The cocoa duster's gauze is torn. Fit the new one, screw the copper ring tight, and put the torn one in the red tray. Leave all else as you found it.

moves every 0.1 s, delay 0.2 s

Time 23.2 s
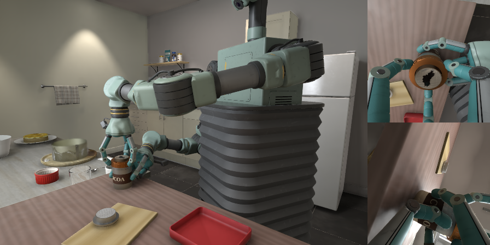C509 R455580432483534408461411475058t500528602i510509648m440536647e524571524 L447563432500600500490500599064t500539646i535480646m465479646e496505381

L502497500501437500500e500499500
L502497500501437500500
L502497500500437500500e500499501
L502497500500437500500e500499501
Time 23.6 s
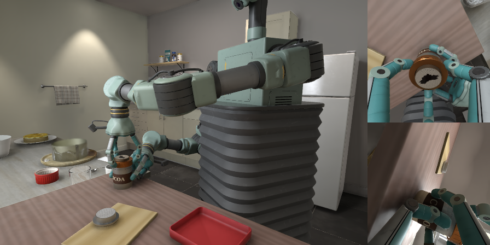C509 R455580432482534408461411475058t500527602i510509648m440536647e524571524 L447562432500600500422500563064t500539646i535480646m465479646e496504381

L502497500500437500500i463518483e499498502
L501497500501437500500e499500502
L501497500501437500500e499500502
L502497500501438500500e499499501
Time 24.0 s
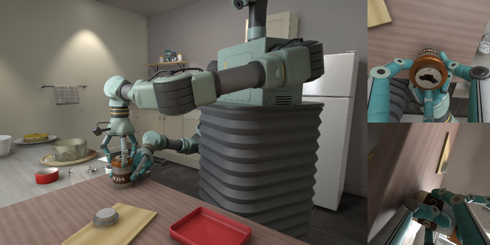C509 R455580432482534408461411475057t500527602i510509648m440536647e524571524 L447562432500600500402500480064t500539646i535480646m465479646e496504381

L502497500500438500500e500499501
L502497500500437500500e500499501
L502497501500437500500e499500503
L501497500501437500500e499499501
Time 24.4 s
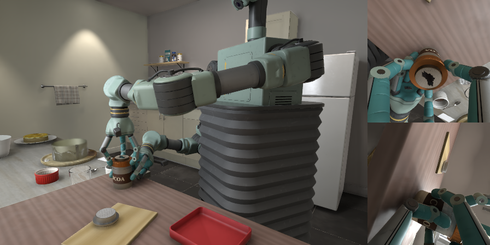C509 R455580432482534408461411475057t500527602i510509648m440536647e524571524 L447562432500600500445500417064t500539646i535480646m465479646e496504381

L501497500501437500500e499498501
L501497500501437500500
Rt500502501 L501497500500437500500e500500502
Rt500503501 L502497500500437500500
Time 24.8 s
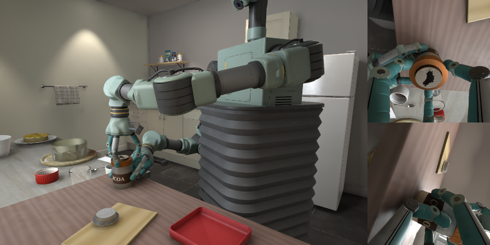C509 R455580432482534408461411475057t500527602i510509648m440536647e524571524 L447562432500600500510500401064t500539646i535480646m465479646e496504381

Rt500504502 L502497500500439500500
L502497500500448500500
Rt500501504 L502497500500461500500
Rt500498503i492499497 L502497500500477501500
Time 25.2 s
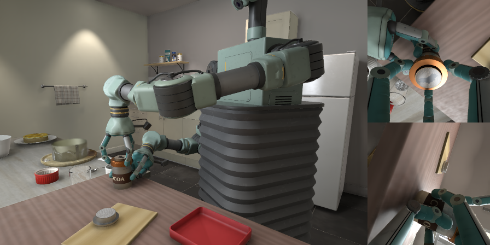C509 R455580432482534408461411475061t500531601i509510648m439536647e524571524 L447562432500600500579500439064t500539646i534479646m464479646e496506382

hold
hold
L501497499
Rt500497503
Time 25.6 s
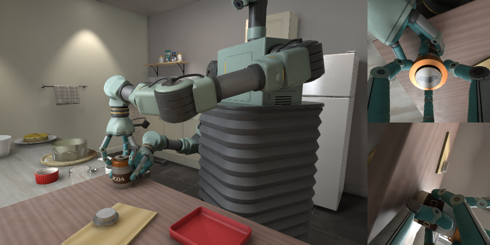C509 R455580432482534408461411475059t500530600i509509648m439536647e524571524 L447562432500600500587500451064t500539646i534479646m464479646e497508382

Rt500496505 L502498500t500473491
Rt500495506
Rt500496506 L502498500
Rt500497504
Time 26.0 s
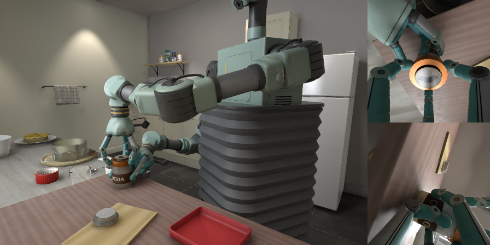C509 R455580432482534408461411475057t500527602i509508648m439536647e524571524 L447562432499600500587500450064t500539646i534479646m464479646e497508382

Rt500500502 Lt500477493i469516487m532519486
L501498499t500490498i486507497m514508497
Lt500501500i500500501m500500501
Lt500502500i501499500m499499500
Lt500503500i502499500m498499500
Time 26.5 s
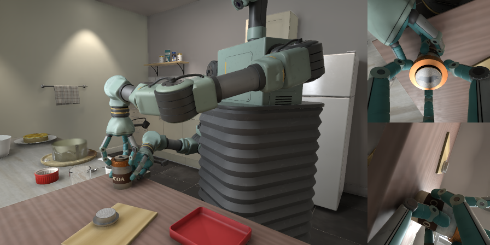C509 R455580432482534408461411475057t500526603i509509648m439536647e524571524 L447562432500600500587500450068t500541646i536479647m463478647e497508382

Lt500503500i503498500m497498500
Lt500509500i508495500m492496500
Li508496500m493496500
Lm496498500
hold
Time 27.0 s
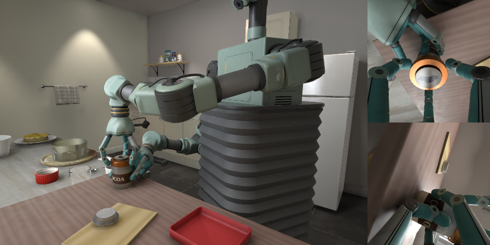C509 R455580432482534408461411475057t500526603i509509648m439536647e524571524 L447562432499600500587500450080t500547646i541476647m458476647e497508382

Li501500500
hold
L501499499500501500500
L501499499500510500500
L501499500500523500500
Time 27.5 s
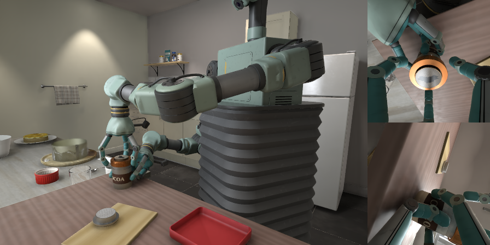C509 R455580432482534408461411475057t500526603i509509648m439536647e524571524 L447562432500600500587500450087t500551646i545474646m455474647e497508382

L501498500500540500500
L502499500500553500500
L501498499500560500500
L502498499500563500500
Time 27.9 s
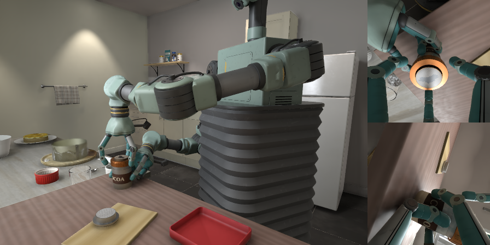C509 R455580432482534408461411475057t500526603i509509648m439536647e524571524 L447562432500600500566500425087t500551646i545474646m455474647e496505381

L501498499500564500500
L502499500500564500500
L501498500500564501500
L501498500500563501500
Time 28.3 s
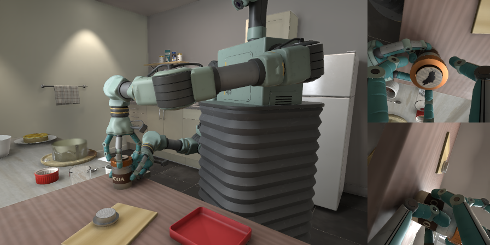C509 R455580432482534408461411475057t500526603i509509648m439536647e524571524 L447562432500600500493500400087t500551646i545474646m455474647e495499380

L501498499500563501500
L502499499500564500500e497491503
L502499500500564500500
L501498500500564500500
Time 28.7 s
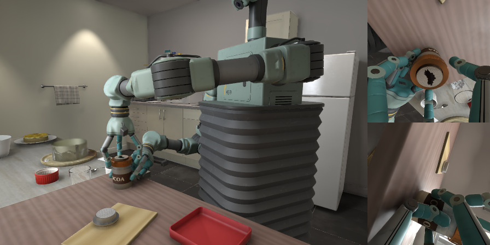C509 R455580432482534408461411475057t500526603i509509648m439536647e524571524 L447562432500600500418500443087t500551646i545474646m455474647e494494380

L501498499499564501500
L501498499499564501500
L502498500500564500500
L502498500500564500500
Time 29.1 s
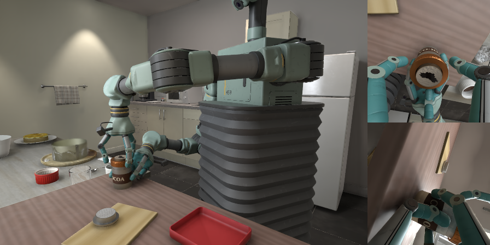C509 R455580432482534408461411475057t500526603i509509648m439536647e524571524 L447562432500600500400500510087t500551646i545474646m455474647e494489381

L501499499500564500500
L501499499500564501500
L501499499500563500500
L502498499500563500500
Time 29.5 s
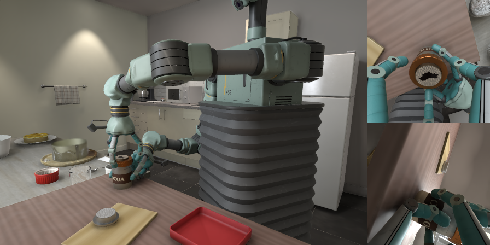C509 R455580432482534408461411475057t500526603i509509648m439536647e524571524 L447562432500600500438500578087t500551646i545474646m455474647e493486382

L502498500500564500500e499496503
L502498499500564501500
L501498500500564501500
L501499499500564500500
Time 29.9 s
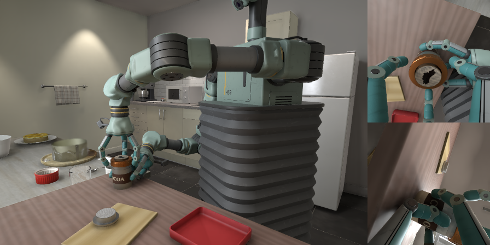C509 R455580432482534408461411475057t500526603i509509648m439536647e524571524 L447562432500600500513500599087t500551646i545474646m455474647e493483382

L501499500499564500500
L501499500499564500500
L502498500500564500500
L502498499500563500500
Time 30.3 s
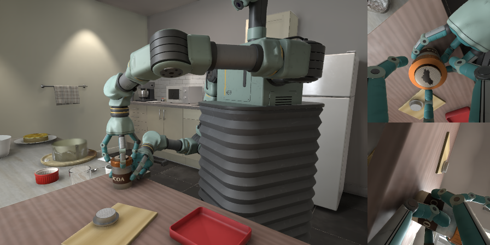C509 R455580432482534408461411475057t500526603i509509648m439536647e524571524 L447562432500600500580500560087t500551646i545474646m455474647e493480383

L502498498500554500500
L501498499500542500500
L501499500500526500500
hold
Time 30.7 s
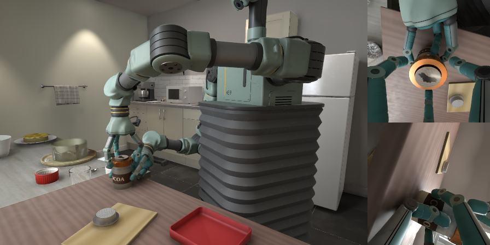C509 R455580432482534408461411475057t500526603i509509648m439536647e524571524 L447561432500600500600500491087t500551646i545474646m455474647e493478384

hold
hold
hold
hold
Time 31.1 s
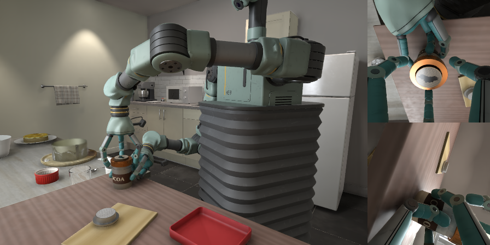C509 R455580432482534408461411475057t500526603i509509648m439536647e524571524 L447562432500600500597500475087t500551646i545474646m455474647e493478384

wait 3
Lt500497501i498501501m502501500
Lt500489501i490506501m509505500
Lt500488500i490506500m510506500
Lt500489500i490506500m510506500
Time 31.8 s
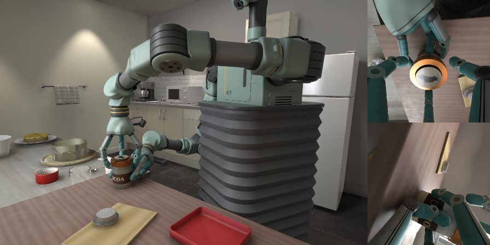C509 R455580432482534408461411475057t500526603i509509648m439536647e524571524 L447562432500600500597500475085t500550647i544475647m456475647e493478384

Lt500494498i493504498m508504498
Lt500483495i479512493m522513493
Lt500472490i466520484m536521484
Lt500469488i462522480m539523480
